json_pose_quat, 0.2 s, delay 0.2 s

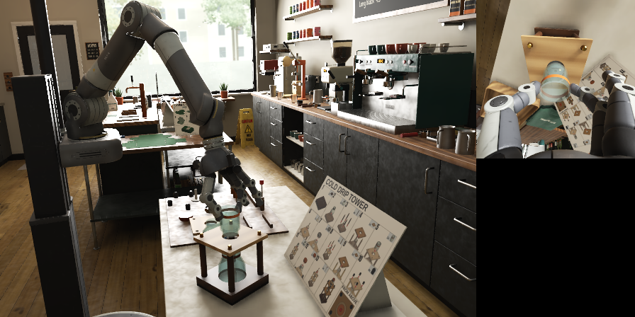R 417 -515 1016, 11 -22 -97, 90 44 0, 51, tips 0 -39 175, 30 95 177, 0 35 177, -30 95 176. Base. Camera 119 -1527 1427, 30 92 -25, 95 -32 -4
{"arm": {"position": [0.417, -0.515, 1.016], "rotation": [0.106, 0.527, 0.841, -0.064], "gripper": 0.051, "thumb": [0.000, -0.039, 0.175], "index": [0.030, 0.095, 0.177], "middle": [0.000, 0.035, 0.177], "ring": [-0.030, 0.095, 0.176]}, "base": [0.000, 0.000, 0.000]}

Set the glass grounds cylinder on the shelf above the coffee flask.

{"arm": {"position": [0.416, -0.515, 1.006], "gripper": 0.036, "thumb": [0.000, -0.007, 0.166], "index": [0.030, 0.094, 0.177], "middle": [0.000, -0.010, 0.158]}}
